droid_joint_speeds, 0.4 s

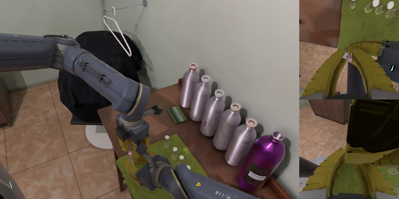R joints 66 38 -119 113 -138 5 -174, 391 4 47, 0 84 -54, 100 0 0, 13. L joints 59 19 -86 117 102 -121 135, 406 4 96, 0 0 -100, -2 -100 0, 20. Camera 127 -319 756, 52 48 -71, 69 -72 2

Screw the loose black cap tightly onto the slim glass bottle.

[0.00, 0.00, 0.00, 0.00, 0.00, 0.00, 0.00, 0.97, 0.14, 0.09, 0.06, 0.07, 0.19, -0.03, 0.00, 0.75]
